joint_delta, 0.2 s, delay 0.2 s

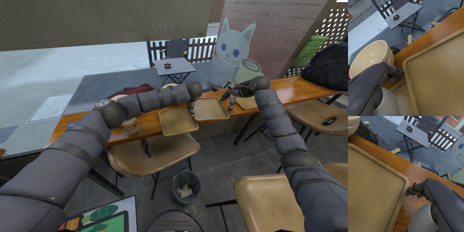R joints 48 35 -22 83 46 -81 13, 661 -302 1056, -1 13 -99, 100 8 0, 94, tips 17 -9 123, 20 95 127, 4 106 125, -13 107 121, -28 103 103. L joints 82 0 -85 70 45 -80 86, 635 -96 1053, 3 -13 -99, -98 -20 0, 96, tips 8 10 122, 21 -105 124, 4 -107 125, -13 -106 122, -28 -104 102. Torso joints 781. Base. Head 0 45. Camera 133 -1 1494, 71 0 -71, 0 -100 0

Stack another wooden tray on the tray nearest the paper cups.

R482458464597473462570499t502500500i507499500m500500500r500500500l500501500 L493630501693500445563490t511498501i505508502m500500500r500500500l501501500 B500500500
